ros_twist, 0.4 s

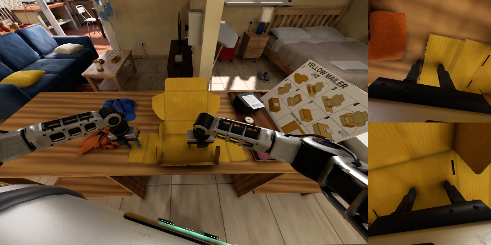R 427 25 816, 17 4 -98, 26 -97 0, 70. L 346 330 817, 2 -9 -100, 25 -96 9, 41. Base. Head 14 50. Camera 113 18 1347, 63 16 -76, 24 -97 0

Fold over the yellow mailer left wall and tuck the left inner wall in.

right_twist: {linear: {x: 0.000, y: 0.000, z: 0.000}, angular: {x: 0.00, y: 0.00, z: 0.00}}
right_gripper: {position: 0.070}
left_twist: {linear: {x: 0.010, y: -0.038, z: -0.003}, angular: {x: 0.00, y: 0.00, z: 0.00}}
left_gripper: {position: 0.041}
cmd_vel: {linear: {x: 0.000, y: 0.000}, angular: {z: 0.000}}
head: {pan: 0.00, tilt: 0.00}
